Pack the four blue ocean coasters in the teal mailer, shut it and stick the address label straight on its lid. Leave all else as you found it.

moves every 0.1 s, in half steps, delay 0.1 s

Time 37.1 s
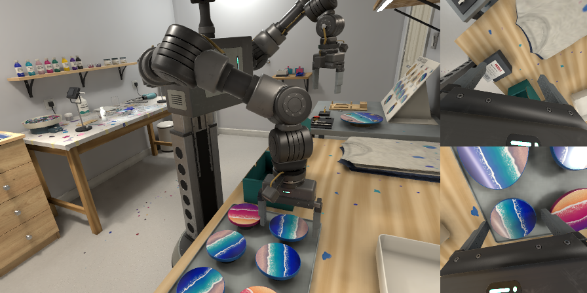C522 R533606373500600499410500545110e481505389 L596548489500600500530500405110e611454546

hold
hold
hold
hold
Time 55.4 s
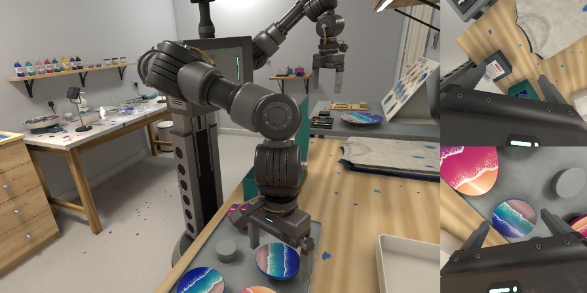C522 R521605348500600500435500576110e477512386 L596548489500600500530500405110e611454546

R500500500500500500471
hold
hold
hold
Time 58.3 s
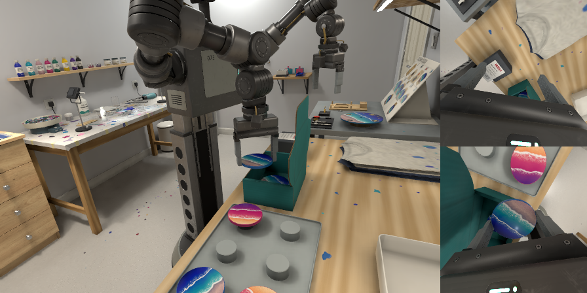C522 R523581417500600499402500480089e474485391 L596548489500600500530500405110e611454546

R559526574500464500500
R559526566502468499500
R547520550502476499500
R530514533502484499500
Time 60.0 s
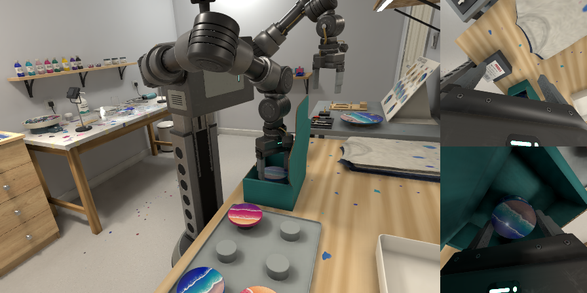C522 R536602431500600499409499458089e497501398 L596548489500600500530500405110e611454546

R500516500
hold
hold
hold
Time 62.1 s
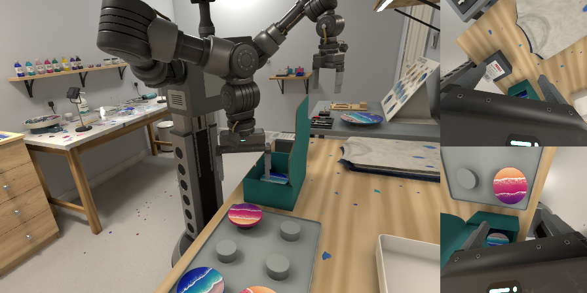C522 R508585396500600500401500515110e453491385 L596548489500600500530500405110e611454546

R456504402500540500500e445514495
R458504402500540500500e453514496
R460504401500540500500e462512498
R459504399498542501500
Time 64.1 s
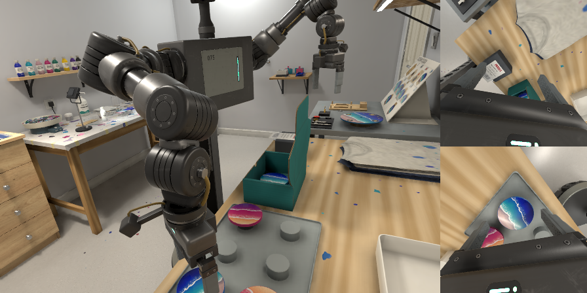C522 R481596334500600500450500586110e447506382 L596548489500600500530500405110e611454546

R501510504
R502520506503500500500
R502532506
R503538505
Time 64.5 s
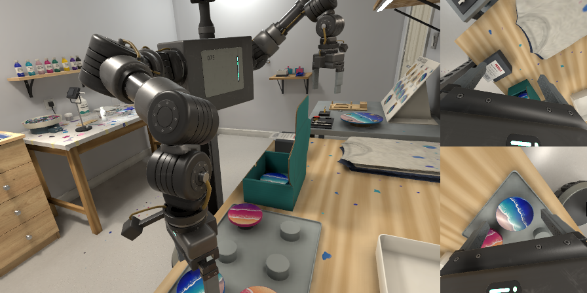C522 R482599335500600501450499586110e448508381 L596548489500600500530500405110e611454546

R501538504
R500528503
R501514502
R501506502
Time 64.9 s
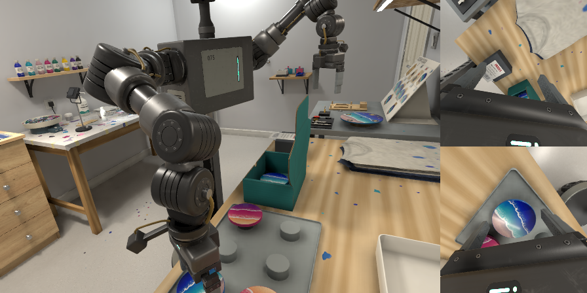C522 R482605336500600501450499586110e448511381 L596548489500600500530500405110e611454546

hold
R500500500500500500471
hold
hold
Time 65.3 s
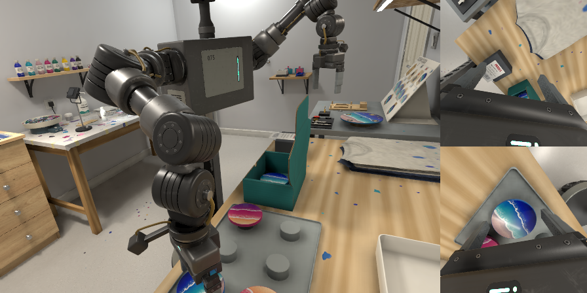C522 R482606336500600501450499586102e448511381 L596548489500600500530500405110e611454546

hold
hold
hold
R498498501
R498486501
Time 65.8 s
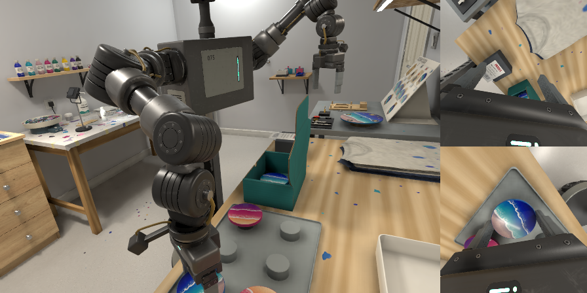C522 R482606336500600501450499586088e448511381 L596548489500600500530500405110e611454546

R500470500
R500442500
R502422503500498500500
R510424522500490500500
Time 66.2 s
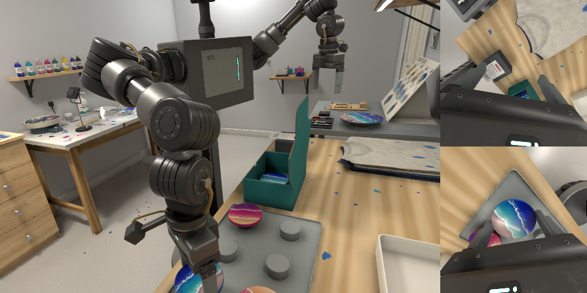C522 R482598336500600501450499586088e447508381 L596548489500600500530500405110e611454546

R521442544500482500500
R534468569500472500500
R541484586500464500500e482472505
R542494595501460502500
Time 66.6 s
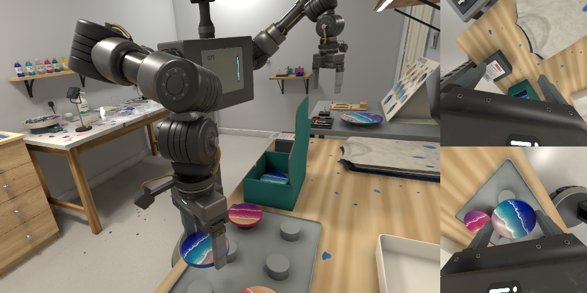C522 R488588347500600500435500576088e442498383 L596548489500600500530500405110e611454546

R542496598503458500500
R541496601502458499500
R538498600502460499500
R538498600502460499500
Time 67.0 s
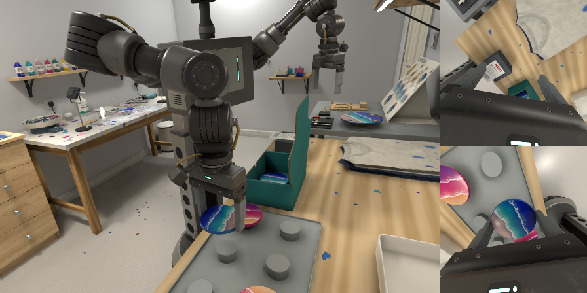C522 R494588364500600500419500558088e441496383 L596548489500600500530500405110e611454546

R540496599502460499500
R540496599500460500500
R543496599500460500500e544484503
R543498599502458499500e552484505
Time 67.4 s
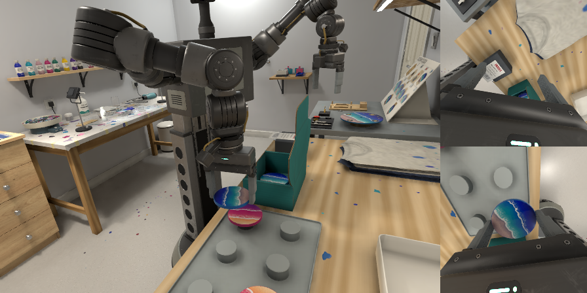C522 R503587386500600500405500531088e447494384 L596548489500600500530500405110e611454546

R545496596502458499500
R548496596502458499500
R551496594500460500500
R554496591501460502500
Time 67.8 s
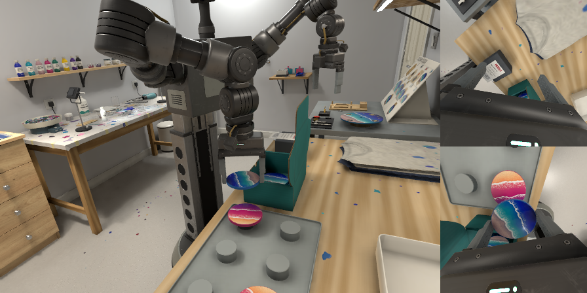C522 R512586404500600500400500504088e460491385 L596548489500600500530500405110e611454546

R558498586501460502500
R564498585502460499500e594488530
R567498582502460499500
R570496576502462499500
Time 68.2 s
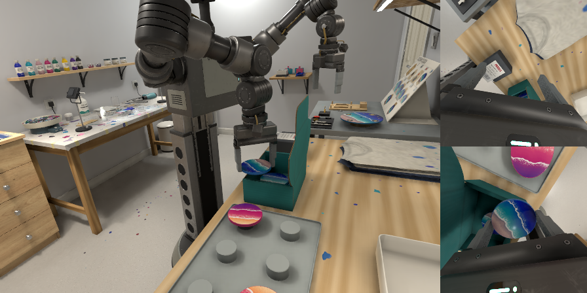C522 R523586421500600501403500477088e478489391 L596548489500600500530500405110e611454546

R567496568500464500500
R553496551500474500500
R536498534499482498500
R515500514
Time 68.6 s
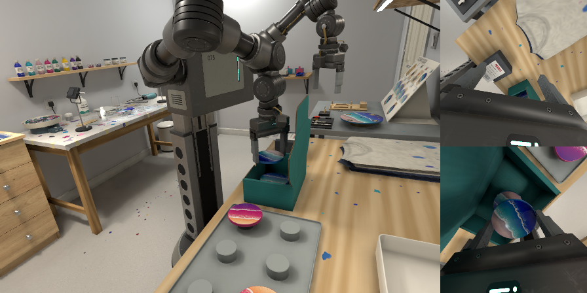C522 R534585432499600500409500459088e491489398 L596548489500600500530500405110e611454546

R503500505
R500498500502500499500
hold
hold
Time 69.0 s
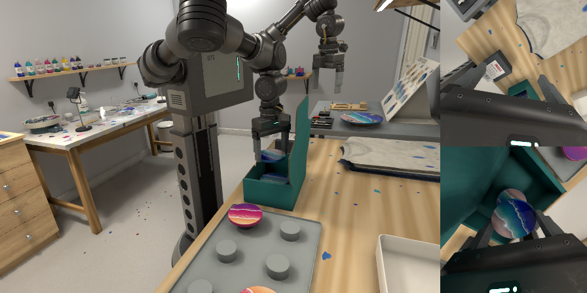C522 R535585433500600501409501458088e492489398 L596548489500600500530500405110e611454546

R505512497
R508526494498498501500
R511550492
R511566492
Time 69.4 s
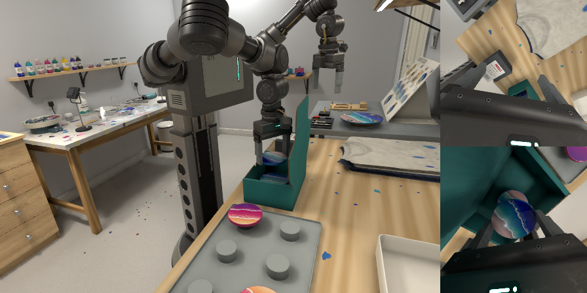C522 R536590432500600500410500457088e494492398 L596548489500600500530500405110e611454546

R508570494
R503560498
R500544500
R498528501499498498516
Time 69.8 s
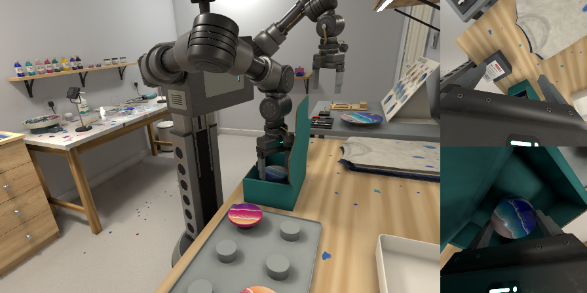C522 R537602431500600500410500457088e497502397 L596548489500600500530500405110e611454546

R498516501
R500506500500500500500
R500500500
hold
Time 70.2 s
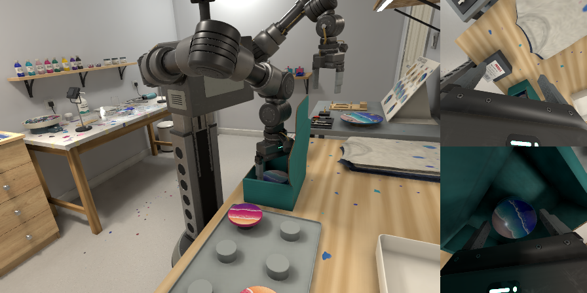C522 R537604431500600500410500456104e497503397 L596548489500600500530500405110e611454546

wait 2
R496488501
R492474503
R491448504e486452500
R489424505500500500460
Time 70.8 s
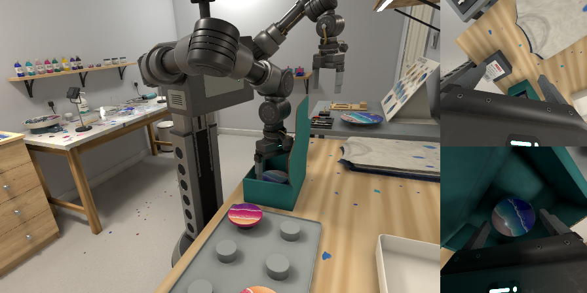C522 R536602431500600500410500456104e496502397 L596548489500600500530500405110e611454546

R486400508500500500460
R481392511500498500460
R470392516500498500460
R460396523500496500460
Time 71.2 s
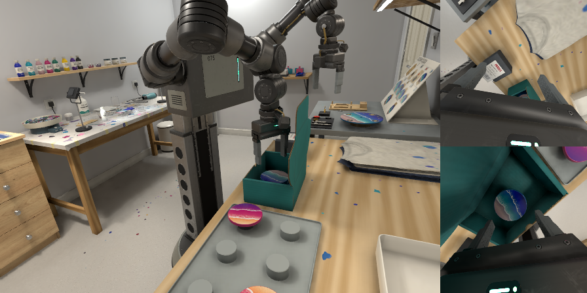C522 R533582433500600500410500456072e489484398 L596548489500600500530500405110e611454546

R452400526501496502460
R451402527501496502470e448420517
R454408525
R458416524500496500500
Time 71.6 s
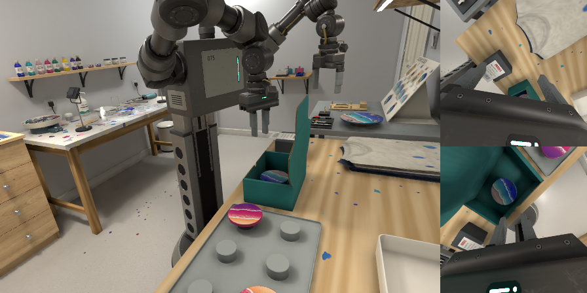C522 R524563438500600500411500454021e479469401 L596548489500600500530500405110e611454546

R469440519
R481462511
R491482504
hold
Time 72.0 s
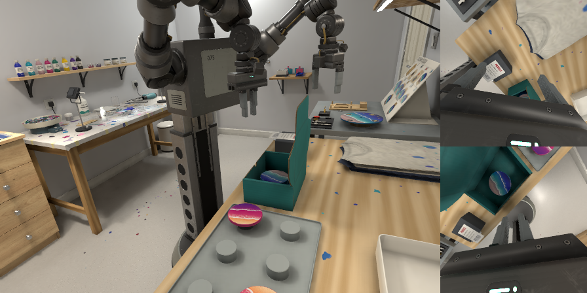C522 R519552441501600500412501452021e473463402 L596548489500600500530500405110e611454546

hold
hold
hold
B500500502
B500500508
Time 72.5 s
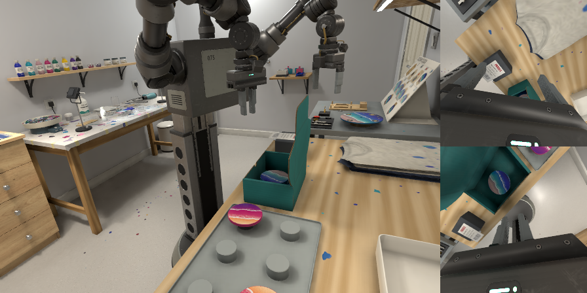C522 R519551441500600500412500452021e473463402 L596548489500600500530500405110e611454546

B500500518
B500500528
L502500503 B500500537
R502500503 B500500546
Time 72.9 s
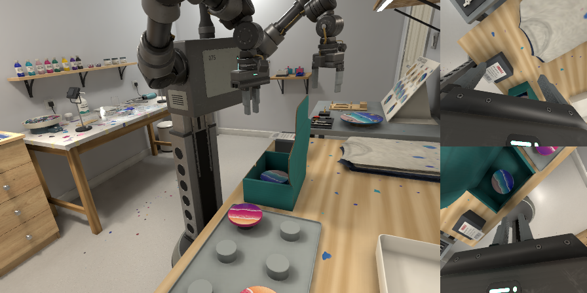C522 R524551443500600500415501447021e483463402 L598548496500600500535500407110e610454555

B500500554
L500500503 B500500561
R501498502498498501500 B500500566
L500500503 B500500572
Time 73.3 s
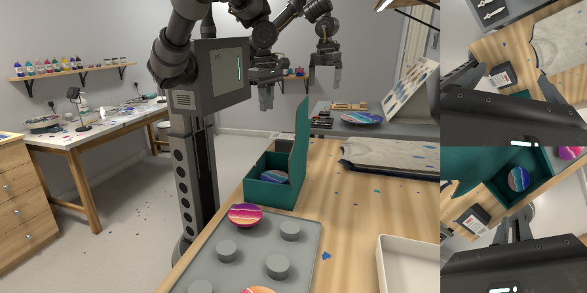C522 R536551450500600500423500436021e499463403 L603548513500600500548500412110e606454571

B500500576
B500500580
R500500500 B501500582
B501500583
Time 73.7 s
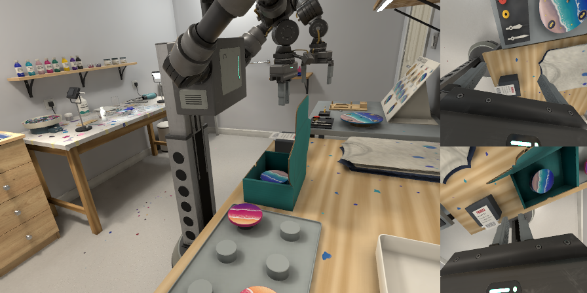C522 R555551467500600500442500418021e535462414 L604549544500600500569500427110e590454605

B500500584
B500500584
B500500580
B500500575
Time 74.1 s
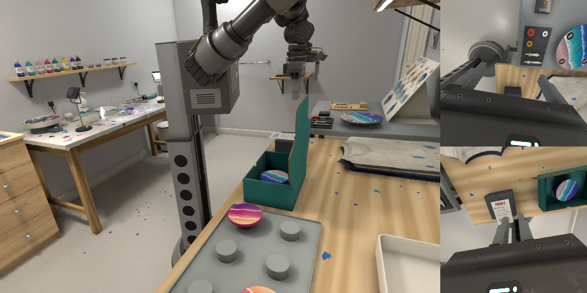C522 R568551484500600500461500408021e556463426 L598549570500600500583500444110e575454624

B500500572
B500500567
B500500561
B501500554
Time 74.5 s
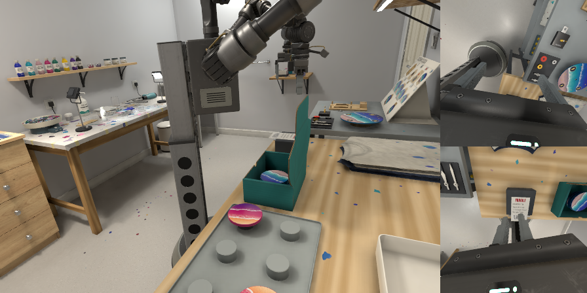C522 R577551506500600500484500401021e581462449 L586548597500600500594500465110e548454645

B501500546
B500500537
B500500528
R498500497 L500498497 B500500518
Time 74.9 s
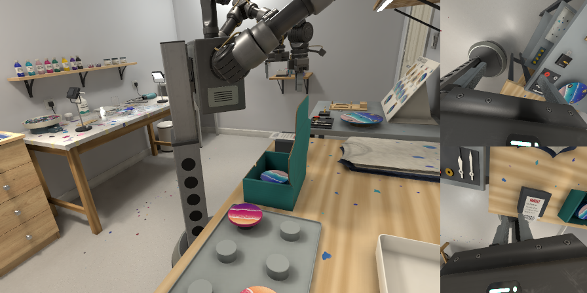C522 R580551519500600499497500400021e590462461 L577549610500600500597500477110e535454652

B500500509
R500500497 L502500496 B496500502
B486500500
B473500499
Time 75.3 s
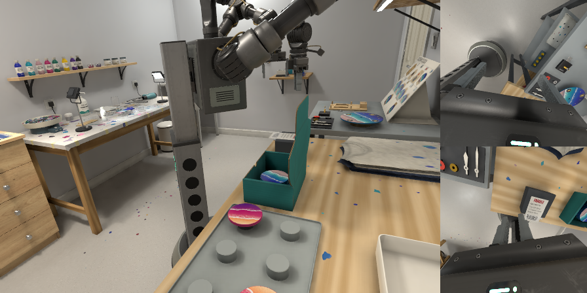C522 R579552521500600500500500400021e589462462 L575549612500600500598500480110e531454652

R490496497502502499500 B460500498
B450500498
B442500498
B438500499
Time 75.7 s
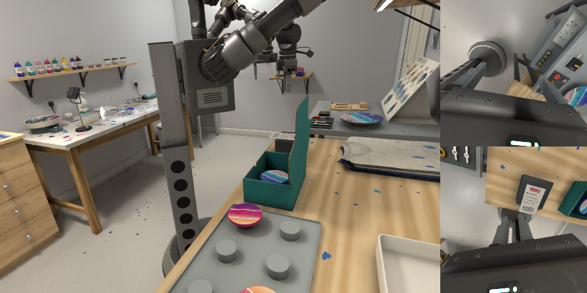C522 R561551516500600500499500400021e569463457 L557549607500600500598500480110e512454647

B435500499
B434500499
B438500499
B444500500
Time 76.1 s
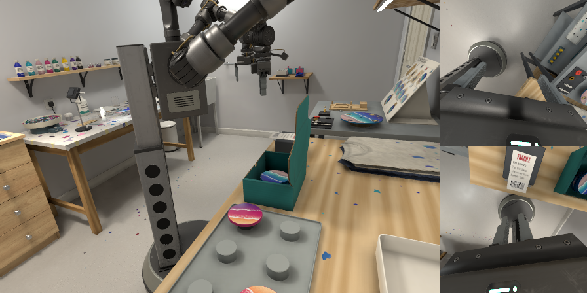C522 R535551510500600500499500400021e543463450 L531549601500600500598500479110e485454641

B453500500
B463500500
B475500500
B489500500
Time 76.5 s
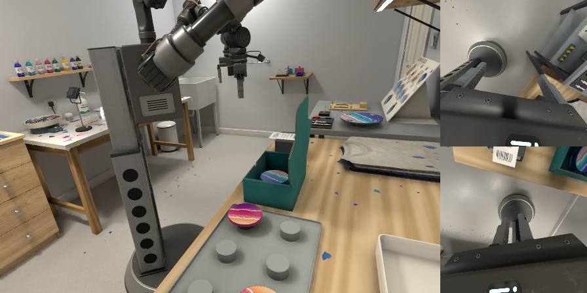C522 R516551505501600500498500400021e527463446 L512548596500600500598500479110e469454637

B497500496
B501500487
B501500475
L500498497 B500500463
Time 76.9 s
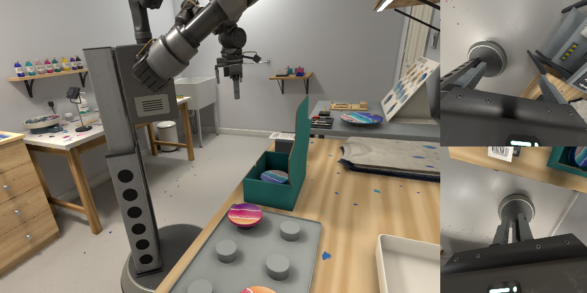C522 R515551503500600500496500400021e523463442 L513549594500600500597500477110e473454635

B499500451
R497500495 B500500442
L500500497 B500500434
B500500428
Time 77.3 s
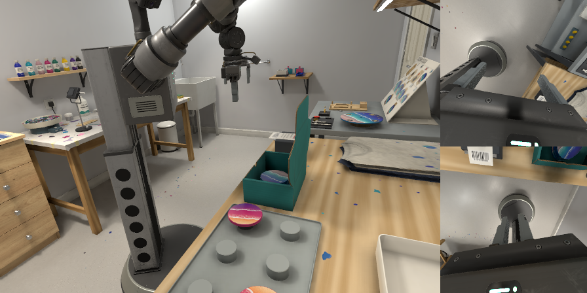C522 R511551488500600500481500402021e510463426 L523548578500600500593500462110e492454624

B500500423
L498498497 B500500421
B500500420
B500500423
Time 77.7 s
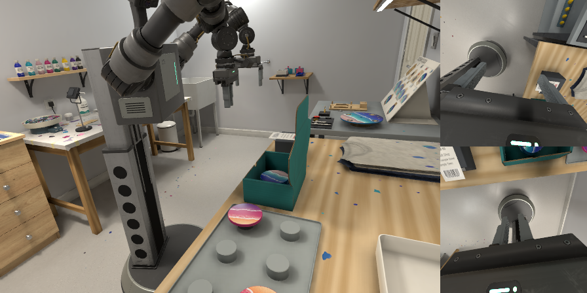C522 R502551467500600500459500409021e486463407 L535548552500600500582500442110e514454603

B500500426
B500500430
B500500437
B500500446
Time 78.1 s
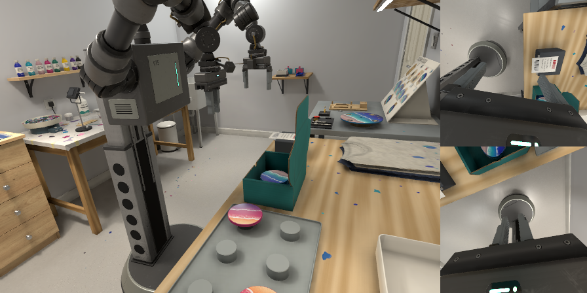C522 R489551450500600500440500420021e462463395 L539548526500600500567500426110e530454581

L500500503 B500500456
B500500467
L501500504 B500500479
R502498503 B500500490
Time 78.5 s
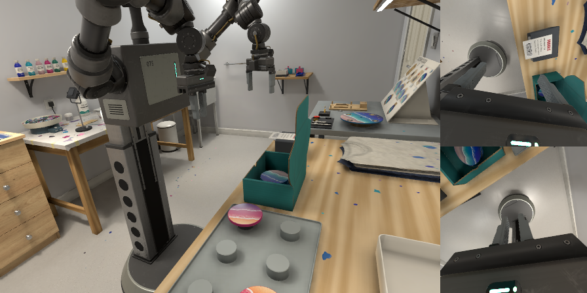C522 R480551441500600500431500427021e448463391 L539548511500600500558500419110e536454569

L501500504
hold
R501500502
hold
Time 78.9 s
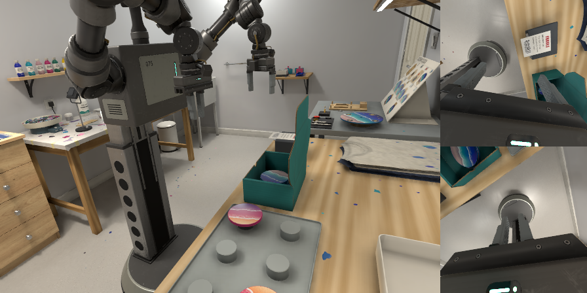C522 R480551441500600500431500428021e448463391 L539548511500600500557500418110e536454569

hold
hold
R509500491500506500500 L504500492500498500460
R521498481500514500500 L509500481500494500460
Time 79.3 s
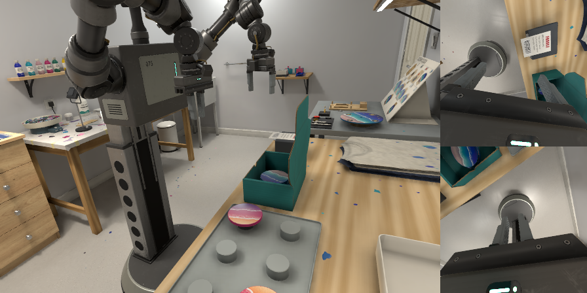C522 R480551441500600500430500428021e448463391 L539548510500600500557500418110e536454569

R541498461502528499500 L520500462498490501460
R560498446503540500500 L529500443498486501460
R574500431503550500500e497506492 L536502426498482501460
R584498424503554500500e500496503 L544502416497478502460
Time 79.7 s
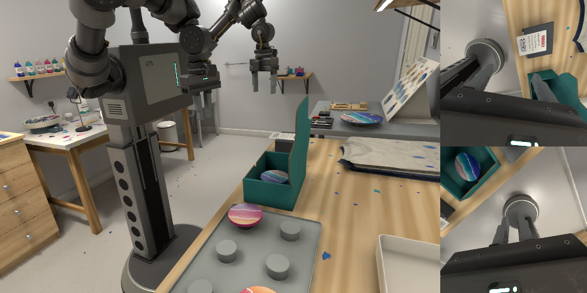C522 R489551433500600501417501444021e448465388 L544548503500600499563500423068e538456560

R586496420503558498500e506500505 L547502411497476502460
R587496422503558498500 L547502411497476502500
R587496422502558499500 L546502409497476502500
R588498419502558499500 L546502409497476502500
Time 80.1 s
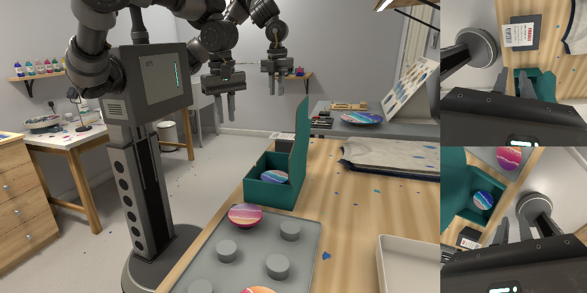C522 R503550420501600504403502474021e449466389 L552549488498600498573500432020e538459548

R589496421503558500500 L546502412496476501500
R587498422503558500500 L546502412496476501500
R587496422503558500500e559516546 L546506412496476501500
R585500423503556500500e566522556 L548512415498478501500
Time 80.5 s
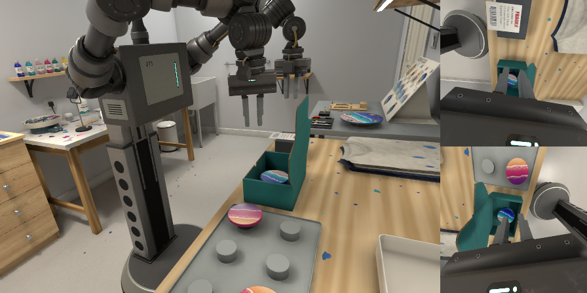C522 R522550403502600506402501518021e461471395 L562549468497600495584500446021e536467527

R579518435502544499500 L543528433498484501500
R566540451500530500500 L536542453497490500500
R544546469499516498500 L524542476e505548469
R527536486 L516530491
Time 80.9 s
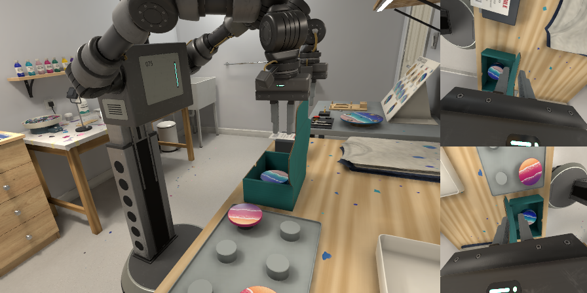C522 R536554391503600507410499543021e473480404 L569555456496600494589500455021e534478513

R510518498
R500506500 L498502501
hold
hold
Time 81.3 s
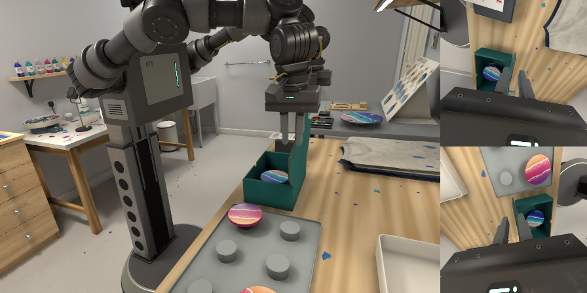C522 R538558390504600506410501544021e474482404 L571558456497600493589500455021e535479513

hold
hold
R500504500 L500504500
R498510501 L499510498
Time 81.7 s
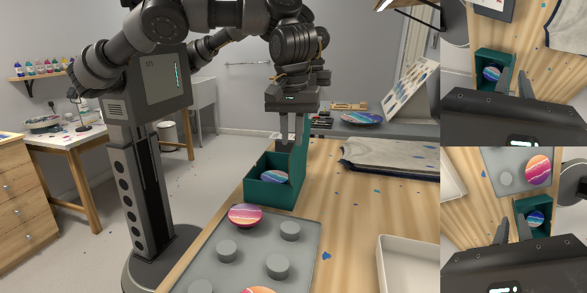C522 R538558390504600506410501544021e474482404 L571558456497600493589500455021e535480513

R498522501500502503500 L499524496502500499500
R501532502 L501532494
R501538502 L499538496
R501536502 L500536497
